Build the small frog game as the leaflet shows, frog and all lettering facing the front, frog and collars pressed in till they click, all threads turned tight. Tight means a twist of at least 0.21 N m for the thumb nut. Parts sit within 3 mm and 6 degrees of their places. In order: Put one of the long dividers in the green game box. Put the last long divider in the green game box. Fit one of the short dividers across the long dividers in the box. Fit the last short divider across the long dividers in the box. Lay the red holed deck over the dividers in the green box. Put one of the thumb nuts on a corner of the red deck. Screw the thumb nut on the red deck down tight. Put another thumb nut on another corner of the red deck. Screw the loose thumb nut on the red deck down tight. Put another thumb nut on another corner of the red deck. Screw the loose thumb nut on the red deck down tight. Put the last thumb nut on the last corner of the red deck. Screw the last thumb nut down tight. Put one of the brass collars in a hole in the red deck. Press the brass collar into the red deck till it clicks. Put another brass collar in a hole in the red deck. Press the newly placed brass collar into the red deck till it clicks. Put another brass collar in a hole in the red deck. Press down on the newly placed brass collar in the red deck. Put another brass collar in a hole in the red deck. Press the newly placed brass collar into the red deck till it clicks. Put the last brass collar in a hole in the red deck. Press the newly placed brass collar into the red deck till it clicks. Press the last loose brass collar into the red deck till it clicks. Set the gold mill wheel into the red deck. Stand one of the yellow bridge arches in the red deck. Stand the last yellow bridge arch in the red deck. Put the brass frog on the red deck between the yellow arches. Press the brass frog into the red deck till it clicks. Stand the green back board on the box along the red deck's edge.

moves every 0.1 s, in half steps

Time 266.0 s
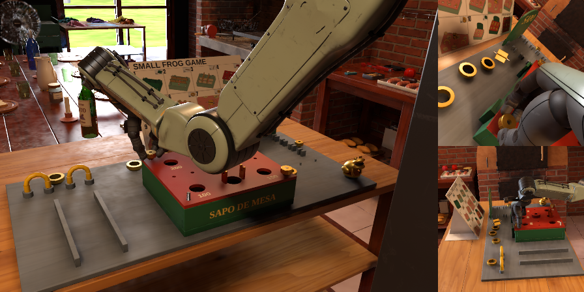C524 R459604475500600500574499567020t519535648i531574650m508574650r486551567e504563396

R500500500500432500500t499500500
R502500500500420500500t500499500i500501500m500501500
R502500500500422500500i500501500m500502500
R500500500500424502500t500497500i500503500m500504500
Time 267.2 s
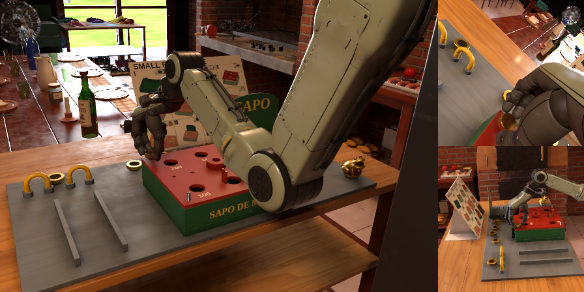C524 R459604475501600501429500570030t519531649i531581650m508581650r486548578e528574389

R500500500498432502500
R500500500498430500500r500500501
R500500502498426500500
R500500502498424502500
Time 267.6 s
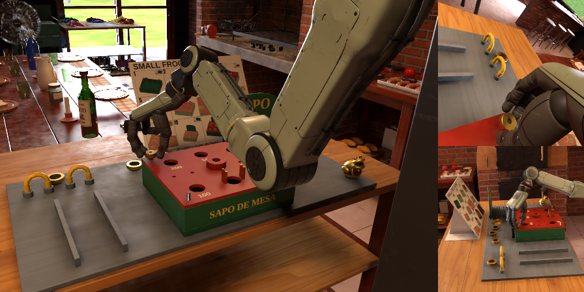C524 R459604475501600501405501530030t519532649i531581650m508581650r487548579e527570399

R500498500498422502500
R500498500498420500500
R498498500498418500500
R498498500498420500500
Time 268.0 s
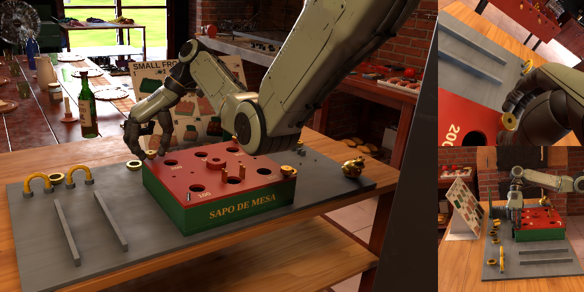C524 R459604475500600501407500463030t519532649i531581650m508581650r487548580e522560414

R498498500498422500500
R498498498498428500500
R500498498498456500500
hold
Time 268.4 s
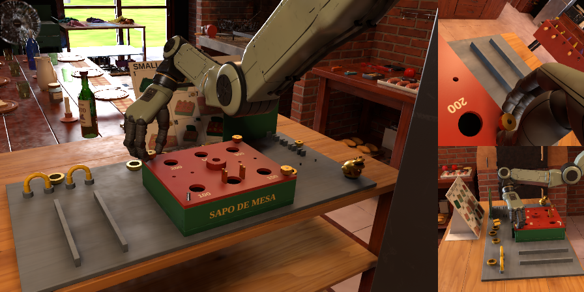C524 R459605475499600500436500423030t519532649i531581650m508581650r487548580e514548425

hold
hold
R500498500
hold
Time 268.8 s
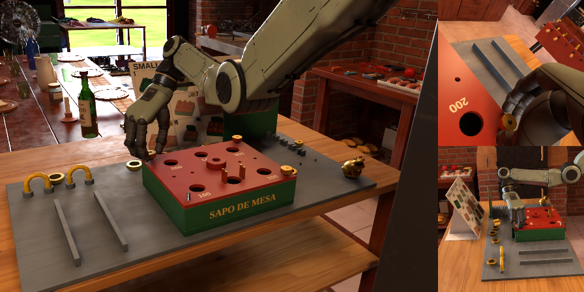C524 R459604475500600500436500423030t519532649i531581650m508581650r487548580e514547426

R498500502
hold
hold
hold
R500500500500502500500t500503500i500496500m500496500
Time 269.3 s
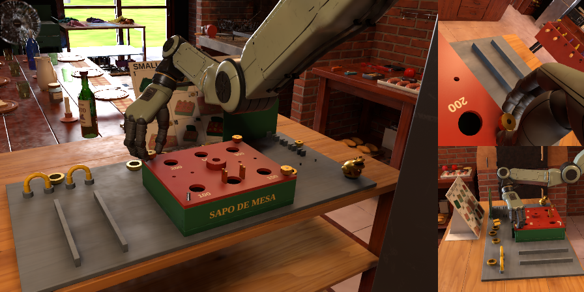C524 R459604475500600500436500423030t519532649i531581650m508581650r487548580e514547426

R500502500t500505500i500494500m500495500
R500502498500504500500i500494500m500495500
R500500498500504500500t500504500i500494500m500495500
R502500500500504500500t500499500i500499500m500495500
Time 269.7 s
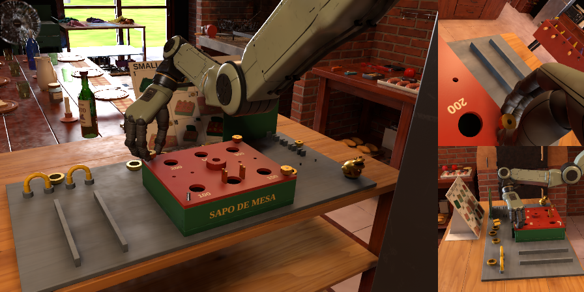C524 R459604475500600500434500425021t519535649i531575651m509575650r487548580e514548425

R502500500500510500500t501503499i499498499m500499499
R502500500500536500500t501508498i499496498m499497498r500501498
R502500502500562500500t502513497i499494498m499495497r500500496
R502500500500574500500t502513497i499493498
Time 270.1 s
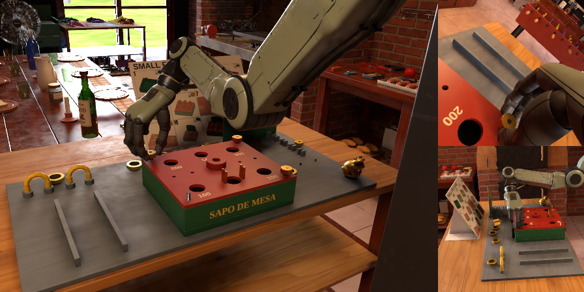C524 R459604475500600500421500439020t519535648i531574650m508575650r487549578e519555420

R500500500502580500500m500494498r500500496
R500500500502584500500r500500497
R500500500500582500500t501512497r500500497
R500500500500578502500r500501497
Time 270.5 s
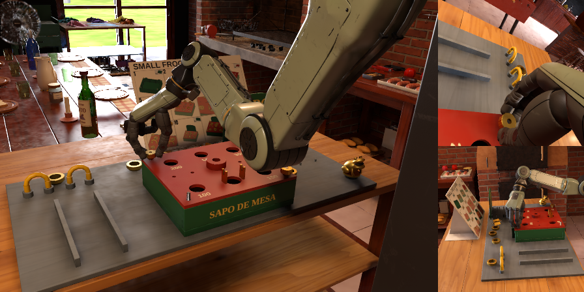C524 R459604475501600500400501504019t519536649i531574650m508574650r487548573e526567404

R500500500502574500500
R500500500502572500500r500501497
R500500500502570500500
R500500500502568500500r500501497
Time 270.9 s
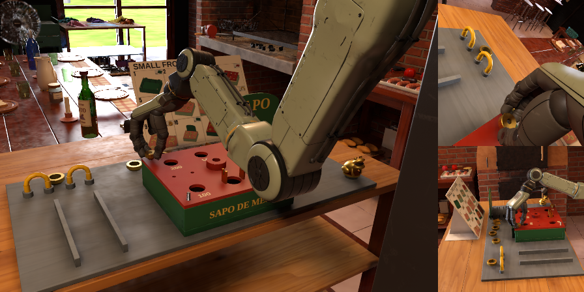C524 R459604475500600500418500557019t519536649i531574650m508574650r487550570e528573392

R500500500500566500500
R500500500500566500500
R500500500500566500500r500501499
R500500500500566498500
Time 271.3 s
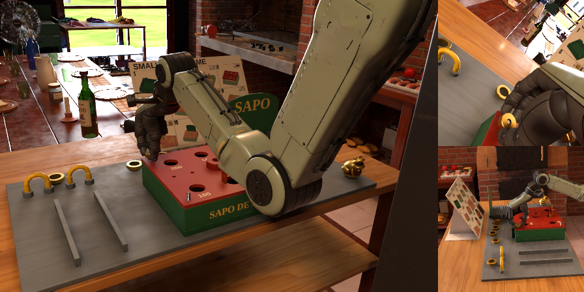C524 R459604475499600500451500587019t519536649i531574650m508574650r486551568e527575386

R500500502500568498500
R500498502502568498500
R500498500502570498500
R500500502500572500500
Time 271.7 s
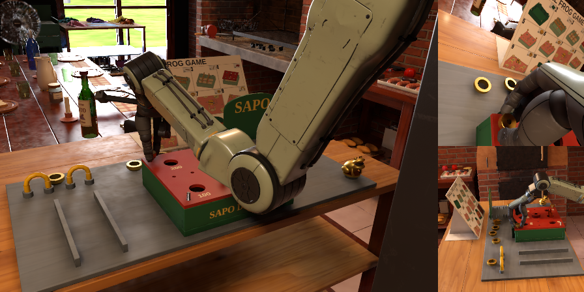C524 R459604475500600501508499600019t519536649i531574650m508574650r486551567e519573386

R500500502498574500500
R500498502498576500500
R500500502500580498500
R500498500500574498500
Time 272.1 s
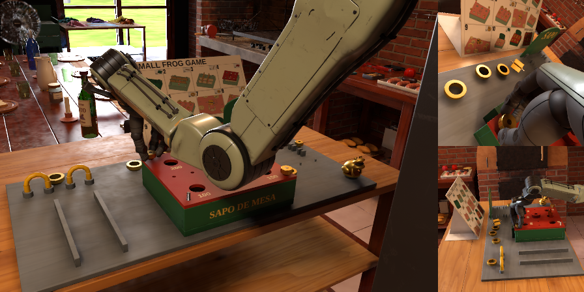C524 R459605475499600501563500578019t518535649i531573650m508574650r486551567e507566393

R502498500498542498500
hold
R502498500498502500500
hold
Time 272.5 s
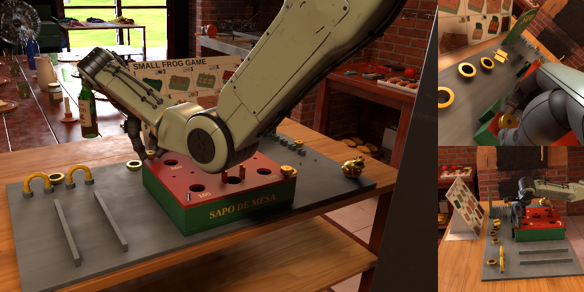C524 R459604475500600501576499564019t518536649i531573650m508574650r486551567e503562397

hold
R502498502500498500500t502509498i499496499m500496499
R502498500500490500500t501503500i500499500m500499500
R502500500500462500500t500499500i500501500m500501500
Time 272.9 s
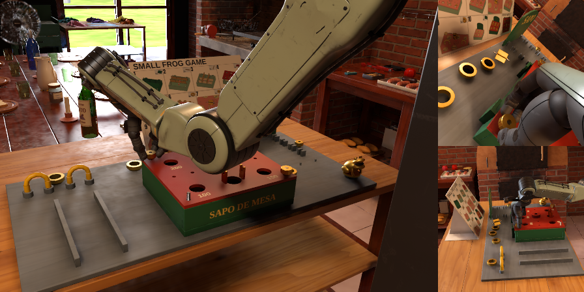C524 R459604475500600500574499567020t519535649i531574650m508574650r486551567e503563396

R500500500500432500500
R502500500500420500500i500501500m500501500
R502500498500422502500t499500500i500501500m500501500
R500500498500424502500t499498500i500504500m500504500
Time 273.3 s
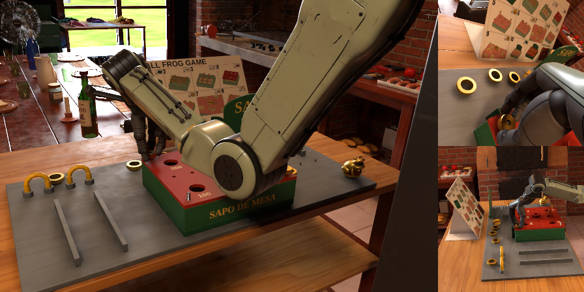C524 R459604475500600500528500596023t518533649i531575650m508576650r486551567e515571389

R500502500500426500500t500496500i500504500m500505500
R500502500500428500500r500500501
R500502500500430502500t501500500i500502500r500498506
R500500500500430502500i500502500r500497508
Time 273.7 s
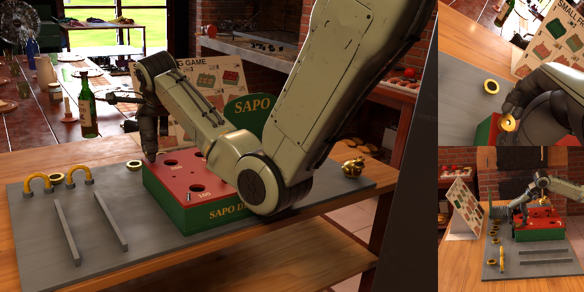C524 R459604476501600500473500596031t518530649i531579650m508580650r487551569e524574386

R500500498500432502500r500497508
R500500500500432502500r500499506
R500500500500432502500r500500504
R500500500498432502500
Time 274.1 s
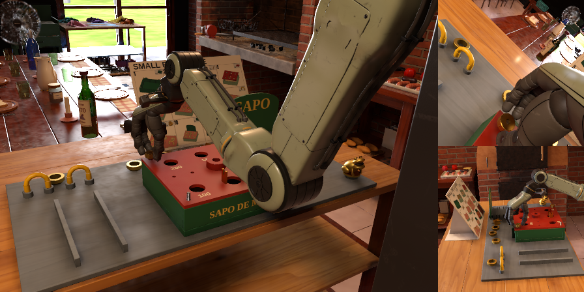C524 R459604475501600501428500570031t519531649i531581650m508580650r487548578e528574389

R500500500498432502500
R500502500498430502500r500500501
R500500500498428500500
R500500500498424500500
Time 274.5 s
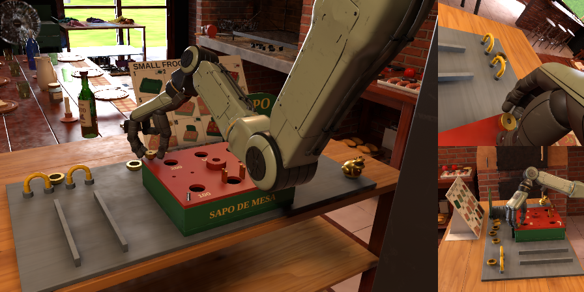C524 R459604475501600501403500523031t519531649i531581650m508580650r487548580e527570399

R498500500498422502500
R500498500498420502500
R500498500498418500500
R498498500498420500500
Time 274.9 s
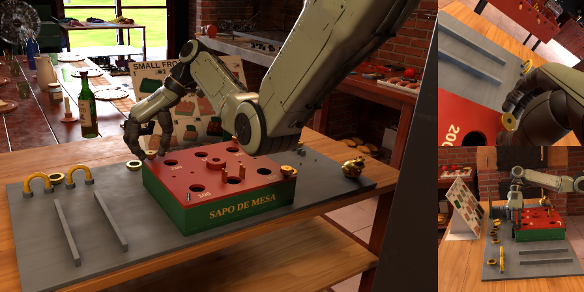C524 R459605476500600501407500463031t519531649i531581650m508580650r487548580e522560414

R498498500498424500500
R498498498498430498500
R500498498498454498500
hold
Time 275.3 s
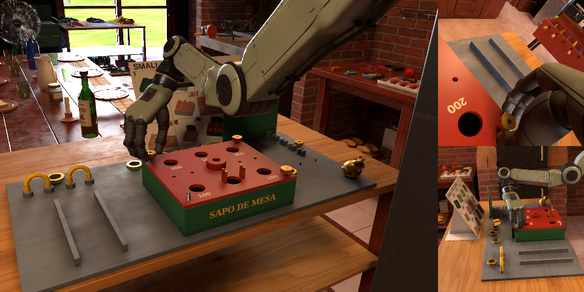C524 R459605476500600500435500424031t519531649i531581650m508580650r487548580e514548425

hold
hold
hold
R498500500500502500500t501505500i500496500m500496500
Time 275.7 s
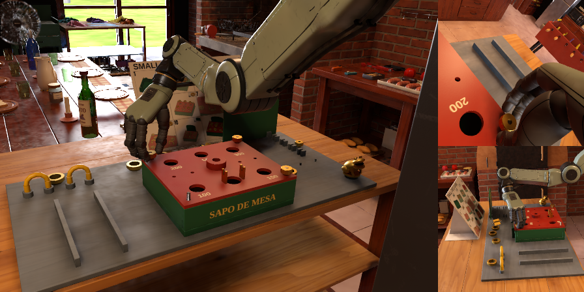C524 R459604475500600500436500423031t519531649i531581650m508580650r487548580e514547426

R498502500500504500500t501507500i500494500m500494500
R500502500500504500500m500494500
R500500500500504500500t500501500i499494500m500494500
R500500500500504500500t500503499i499499499m500498499
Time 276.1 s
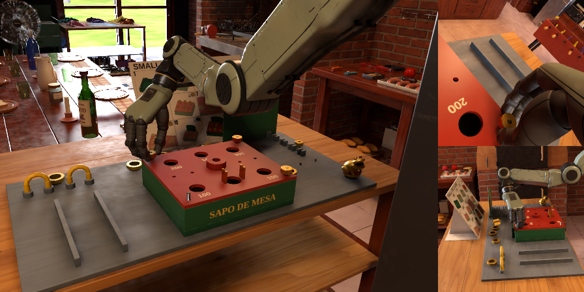C524 R459604475500600500434500425021t519535649i531575650m508575651r487548580e514548425

R500500500500508500500t500508498i499497499m500497498r500500499
R500500500500534500500t501513496i499496498m500495497r500500496
R500500500500562500500t502515496i499494498m500493497
R502500500500576502500r500500496
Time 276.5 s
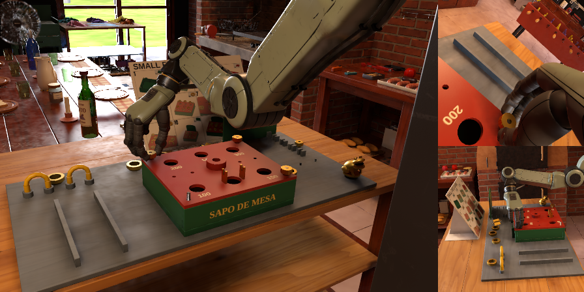C524 R459605476501600500417501444019t519537649i531575650m508574650r487548576e518555420

R500500498502582502500r500500497
R500500498502584500500m499494498r500500497
R500500500500580500500r500501497
R500500500500578500500
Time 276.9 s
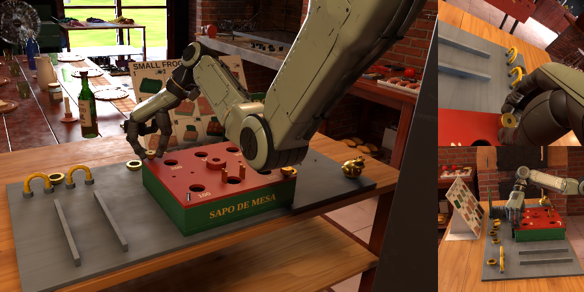C524 R459605475500600499400500504019t519537649i531575650m508574650r487549572e526567404

R498498500502576500500r500501497
R498498500502572500500
R498500500502568500500r500501497
R498500500502568500500
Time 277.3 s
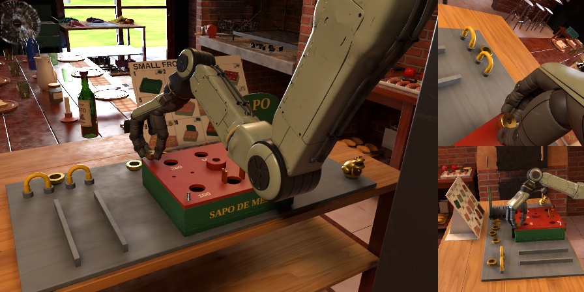C524 R459605475500600499418500557019t519536649i531575650m508574650r486550569e528573392

R500498500502568498500
R500498502502566498500r500502499
R498500502502566498500
R498498502500566500500
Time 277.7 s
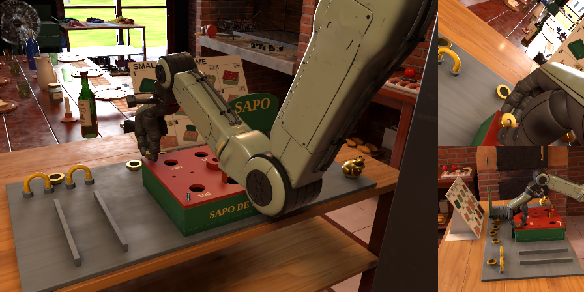C524 R459605475500600500457500590019t519536649i531575650m508574650r486552567e527575386

R500498502500566500500
R500500502500568498500
R498498502500570498500
R500498502500574498500
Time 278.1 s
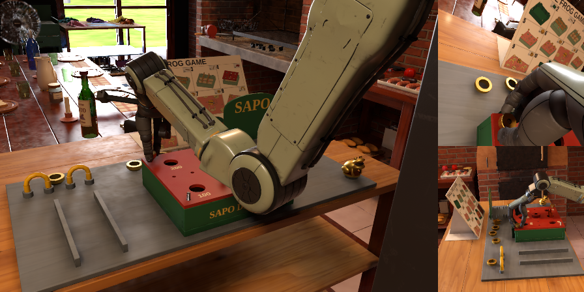C524 R459605475499600500507500600019t519536649i531575650m508574650r486552567e520573386

R500498502500576498500
R500498502500578498500
R500498502498580498500
R500498502498574498500
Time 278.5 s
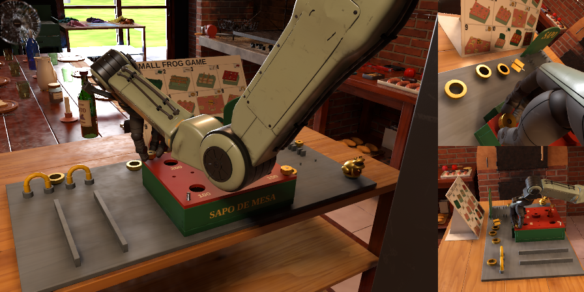C524 R459605475499600501562500578019t519536649i531575650m508574650r486552567e508566393

R500498502499544496500
hold
hold
hold
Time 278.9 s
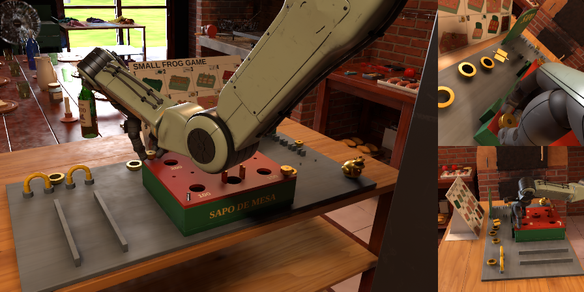C524 R459605475500600501576499564019t519536649i531575650m508574650r486552567e503562396

R502498502500498500500t501506499i500497500m500497499
R502498502500490500500t499500500i500501500m500501500
R502498502498462500500
R502500502498434500500t500500499m500501500
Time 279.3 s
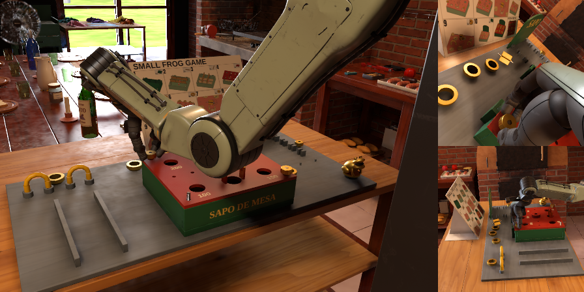C524 R459604475500600500567500574022t518534649i531575650m508575650r486552567e506564395

R502500498500422500500t500500499i500501500m500501500
R502500498500420500500t500500499i500502500m500502500
R502500498500422500500t499497500i500504500m500505500
R502502500500424500500i500503500m500504500
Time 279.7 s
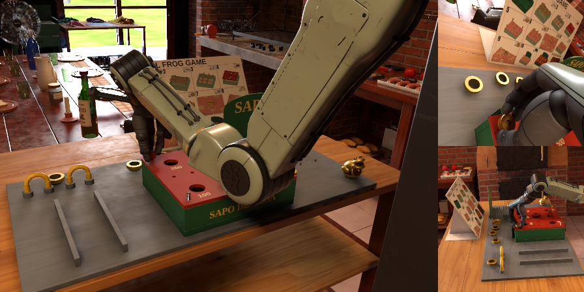C524 R459604475501600500514500599026t519533649i531578650m508578650r486552567e518572387

R500502500500428502500r500500501
R500502500500430502500t501500500i500501500r500498505
R500500498500430502500r500499506
R500500498500432502500i500501500r500499506
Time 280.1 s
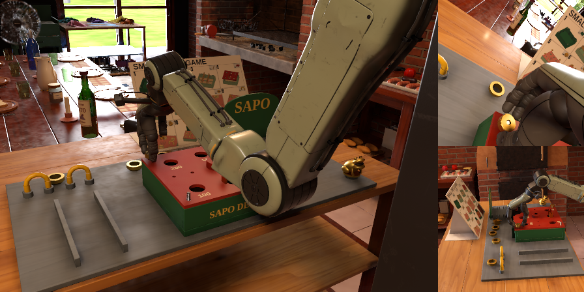C524 R459604475501600500460500592030t519531649i531580650m508580650r487551572e526575386

R500502500500434502500r500499506
R502502500500432500500r500498505
R500502500500432500500r500498504
R500500500498430502500
